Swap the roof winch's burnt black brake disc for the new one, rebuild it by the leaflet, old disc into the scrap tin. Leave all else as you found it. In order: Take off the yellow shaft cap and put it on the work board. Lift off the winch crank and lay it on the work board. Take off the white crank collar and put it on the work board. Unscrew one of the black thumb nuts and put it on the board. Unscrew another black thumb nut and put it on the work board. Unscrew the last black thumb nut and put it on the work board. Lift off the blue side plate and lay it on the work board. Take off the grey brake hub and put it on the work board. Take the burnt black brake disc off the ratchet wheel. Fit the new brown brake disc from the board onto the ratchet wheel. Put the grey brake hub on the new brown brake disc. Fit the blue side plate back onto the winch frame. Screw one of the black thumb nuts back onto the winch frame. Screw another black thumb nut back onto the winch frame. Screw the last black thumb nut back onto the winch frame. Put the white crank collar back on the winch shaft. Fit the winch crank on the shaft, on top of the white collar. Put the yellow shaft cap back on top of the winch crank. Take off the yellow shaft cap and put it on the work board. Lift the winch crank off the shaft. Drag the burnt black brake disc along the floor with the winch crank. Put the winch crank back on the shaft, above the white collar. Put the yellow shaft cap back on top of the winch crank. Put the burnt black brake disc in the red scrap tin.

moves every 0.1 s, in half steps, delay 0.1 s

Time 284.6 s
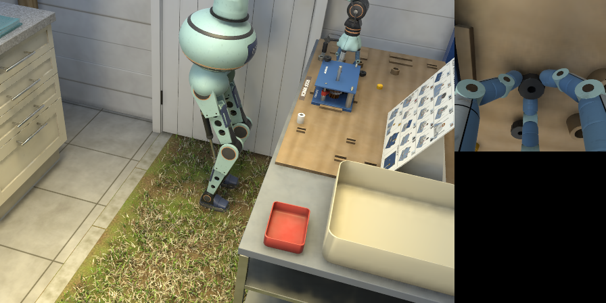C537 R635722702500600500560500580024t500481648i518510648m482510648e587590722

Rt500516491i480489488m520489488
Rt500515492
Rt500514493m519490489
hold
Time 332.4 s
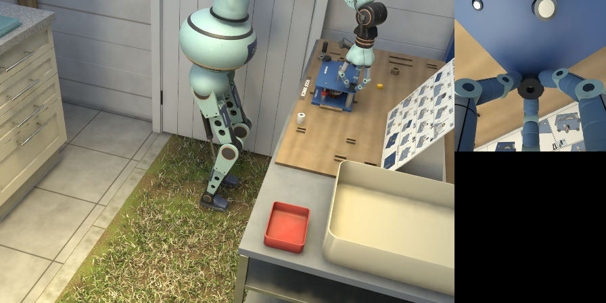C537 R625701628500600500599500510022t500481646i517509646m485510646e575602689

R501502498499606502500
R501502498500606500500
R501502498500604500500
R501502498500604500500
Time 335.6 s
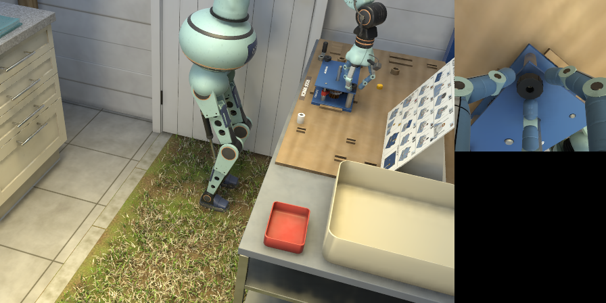C537 R625701629500600500400500503037t500473646i523513647m477513646e574601689

R501500498500394500500
R500500500501398498500
R500500500501398498500
R500500500500398500500
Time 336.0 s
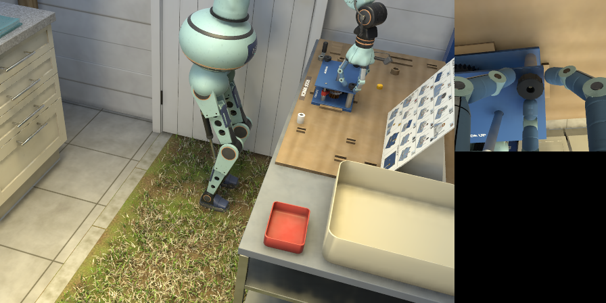C537 R625701629500600500427500432038t500473646i523513647m477513646e574601689

R500500500500396500500
R500500500500396500500
R500500500500398500500
R500500500502396501500
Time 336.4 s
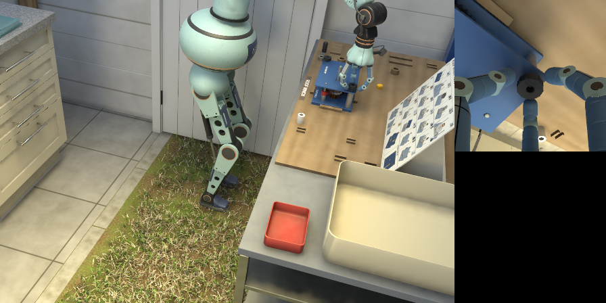C537 R625701628500600500496500400038t500473646i523513647m477513646e574601689

R500500500502396501500
R500500500501398498500
R500500500501398498500
R500500500500398500500
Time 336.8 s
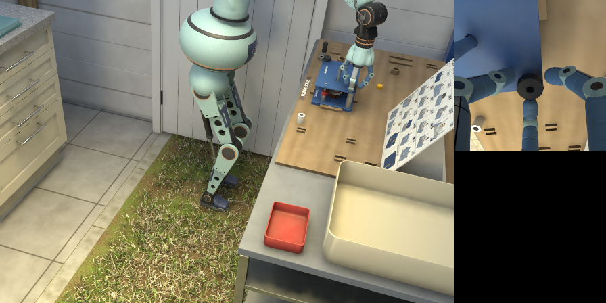C537 R625701629500600500567500426038t500473646i523513647m477513646e575601689

R500500500500396500500
R500500500500396500500
R500500500500396500500
R500500500500398500500
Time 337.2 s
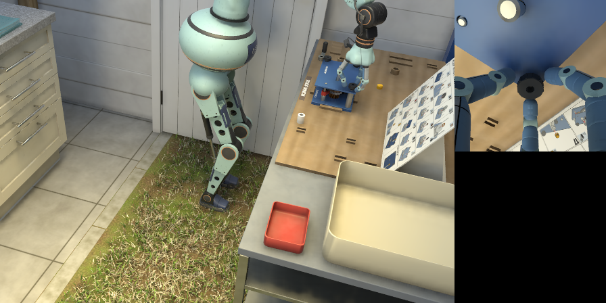C537 R625701628500600500600500495038t500473646i523513647m477513646e574601689

R500500500502396501500
R500500500502396501500
R500500500501396498500
R500500500501396498500
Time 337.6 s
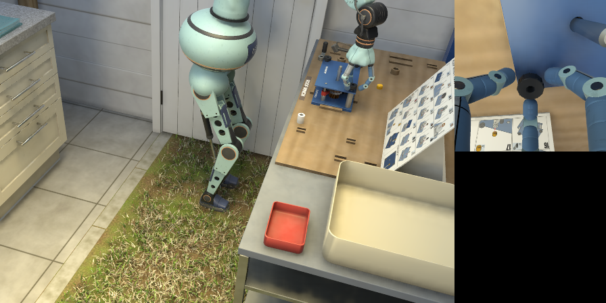C537 R625701628500600500575500566038t500473646i523513647m477513646e575602689

R500500500500396500500
R500500500500398500500
R500500500500396500500
R500500500501398498500
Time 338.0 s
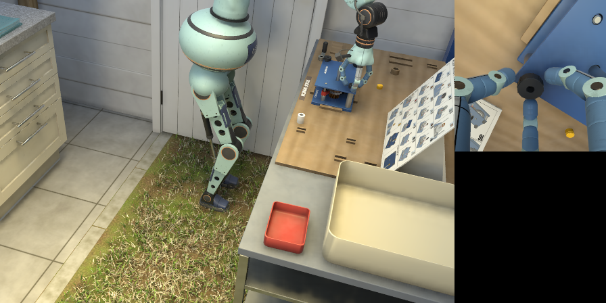C537 R625701628500600500507500600038t500473646i523513647m477513646e575602689

R500500500501404498500
R500500500500438500500
hold
hold
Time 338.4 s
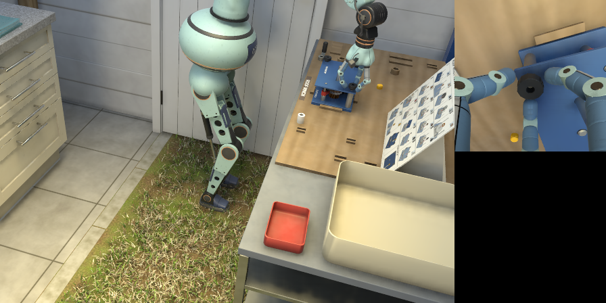C537 R625701628500600500452500588038t500473646i523513647m477513646e575602689

R500500500500500500500
hold
Rt500504501i495497500m504498500
hold
R500500500500502500500t500504500i495497500m504498500
Rt500506500i495497500m504497500
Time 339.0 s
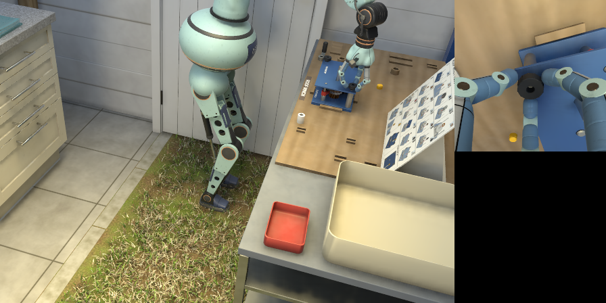C537 R625701628500600500452500588030t500476647i519511647m480512646e575602689

R500500500500506500500t500506500i495497500m504497500
R500500500500516500500t500505500i499500499m504497500
R500500500500528500500t500502499i496498498m503498499
R500502500500560500500t500506497i490495495m508495496
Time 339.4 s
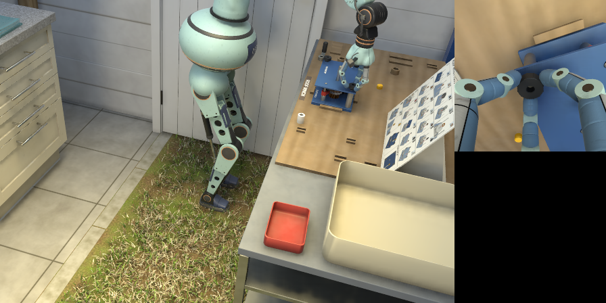C537 R625701628500600500460500592025t500480647i518510647m482511647e575602689

R500502500500592500500t500510495i485492493m512492493
R500500500499606502500t500508496i487494494m510493494
R500500500499610502500t500509495i486493493m511493494
R500500500499612502500t500510496i485493493m512492494
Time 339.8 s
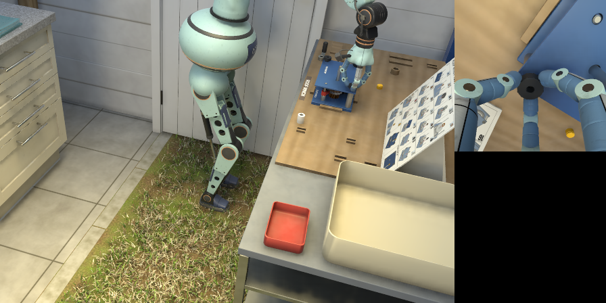C537 R625701629500600500526500596023t500481646i517509647m483510646e575602689

R500500500500612500500t500511495m512492493
R500500500498608499500
R500498500499608502500
R500498500499610502500
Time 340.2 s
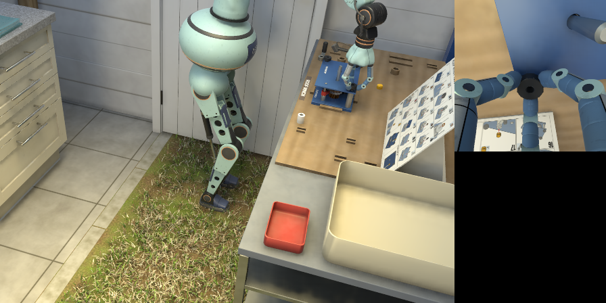C537 R625702629500600500584500555022t500481646i517509647m483510646e575601689

R500500500500610500500
R500500500500608500500
R500500500500610500500
R500500500499610502500
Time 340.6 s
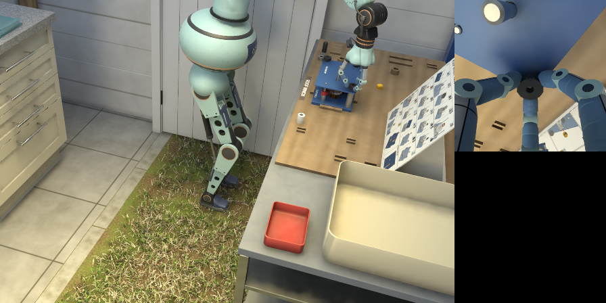C537 R625702629500600500597500476022t500481646i516509647m483510646e575602689

R500498500499612502500
R500500500499610502500
R500500500498610499500
R500498500498610499500
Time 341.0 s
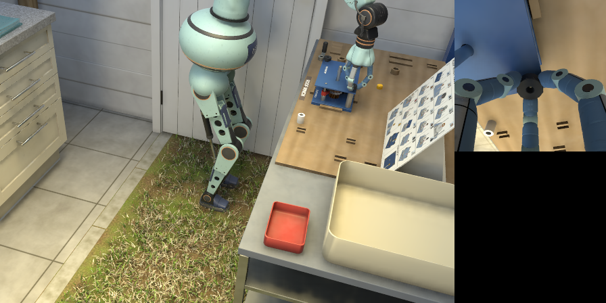C537 R625702628499600500539500408022t500481646i516509647m483510646e575602689

R500500500500610500500
R500500500499608502500
R500498500499610502500
R500500500500610500500
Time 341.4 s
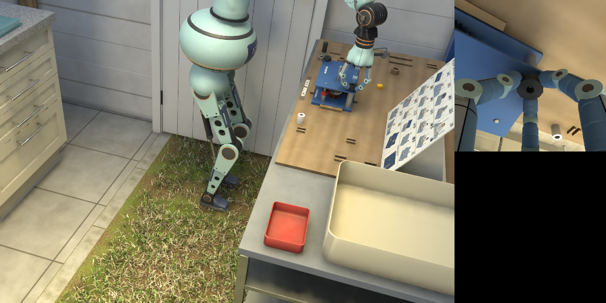C537 R625702629500600500459500409022t500481646i516509647m483510646e575602689

R500500500500610500500
R500500500499610502500
R500500500499610502500
R500500500500610500500
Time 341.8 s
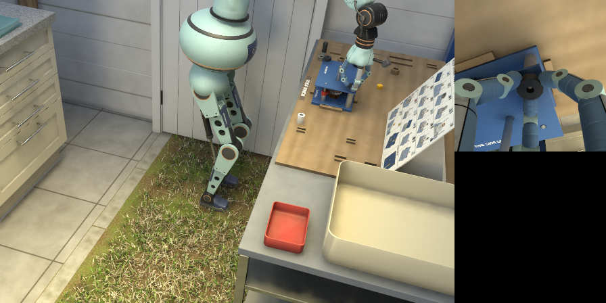C537 R625702628500600500405500469022t500481646i516509647m483510646e575602689

R500500500500610500500
R500500500499610502500
R500500500499602502500
R500500500500562500500
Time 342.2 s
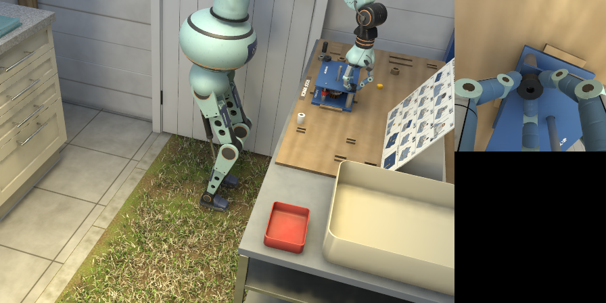C537 R625702628500600500412500548022t500481646i516509647m483510646e575602689

R500498500500524500500
hold
hold
hold
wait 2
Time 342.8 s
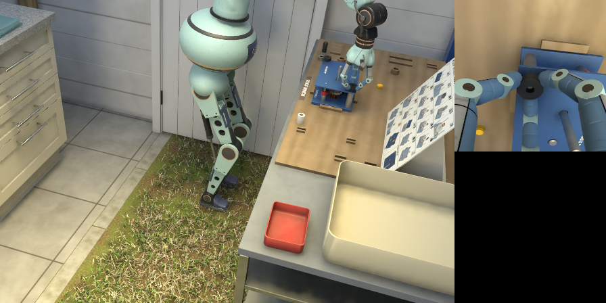C537 R625702628500600500423500564022t500481646i516510647m483510646e575602689

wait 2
Rt500505498i493496497m507496497
R500498500500498500500t500501500i499500500m501500500
R500498500500492500500t500498500i502501500m498501500
R500498500500480500500t500496500i503502500m497502500
R500500500501446498500t500494499i506503499m495503499
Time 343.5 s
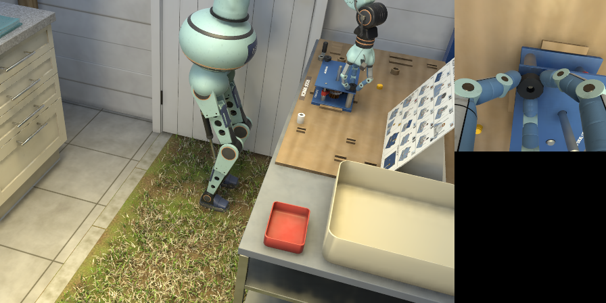C537 R625701628500600500421500562025t500480647i517511647m481511647e575602689

R500500500501410498500t500495500i506503499m495503500
R500500500500394500500i504502500m498501500
R502500501500388500500
R500500500501388498500
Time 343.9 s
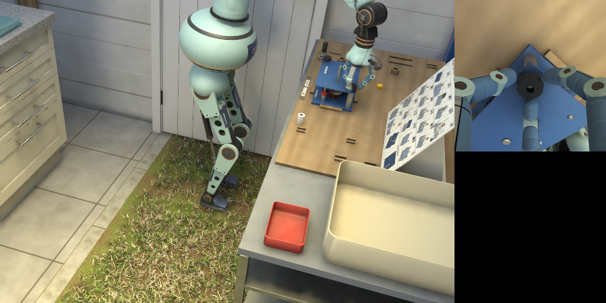C537 R625701628500600500400500498037t500474646i523514646m477514646e575602689

R500500500501390498500
R500500500500390500500
R500500500500388500500
R500500500500390500500
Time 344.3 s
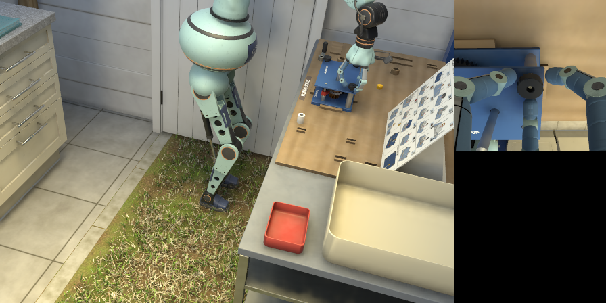C537 R625701629500600500435500424037t500474646i524514647m477513646e575602689

R500500500501392498500
R500500500503390500500
R500500500502390501500
R500500500500388500500
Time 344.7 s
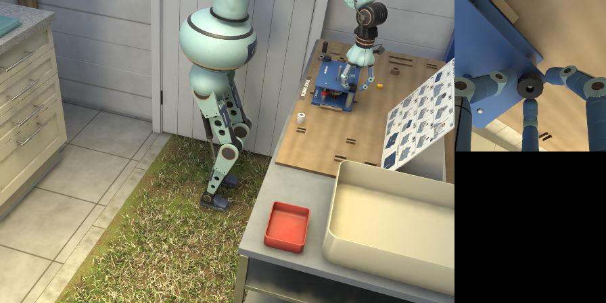C537 R625701628500600500511500401037t500474646i524514647m477513646e575602689

R500500500501388498500
R500500500501388498500
R500500500500388500500
R500500500500390500500
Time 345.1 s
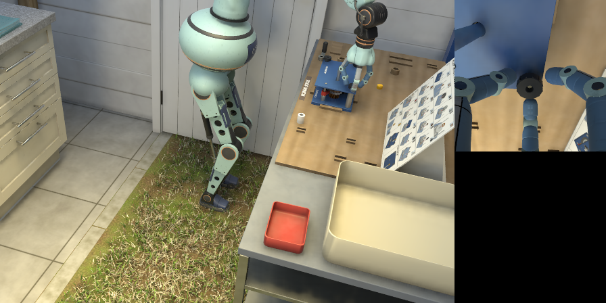C537 R625701628500600500582500442037t500474646i524514647m477513646e575602689

R500500500500390500500
R500500500500392500500
R500500500500390500500
R500500500500388500500
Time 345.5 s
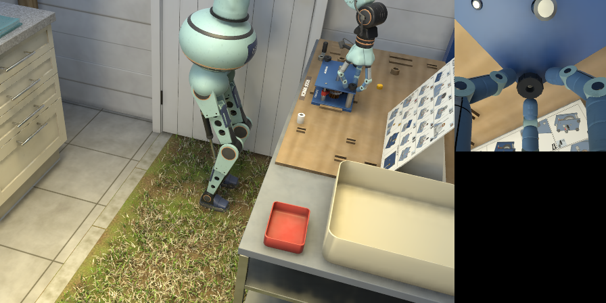C537 R625701629500600500598500521037t500474646i524514647m477513646e575601689

R500500500500390500500
R500500500502390501500
R500500500503388500500
R500500500501388498500
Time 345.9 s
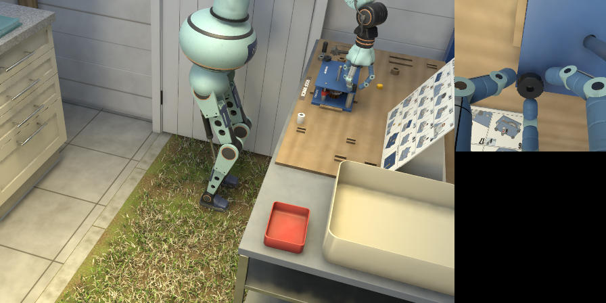C537 R625701629500600500559500581037t500474646i524514647m477513646e575601689

R500500500500390500500
R500500500500390500500
R500500500501398498500
R500500500501438498500
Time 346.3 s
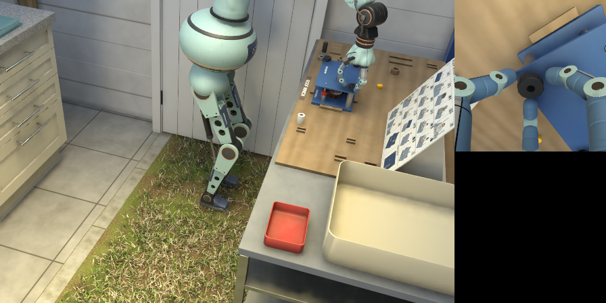C537 R625701628500600500479500598037t500474646i524514647m477513646e575602689

R500500500500476500500
hold
hold
R500500500500502500500t500505500i495497499m503498500
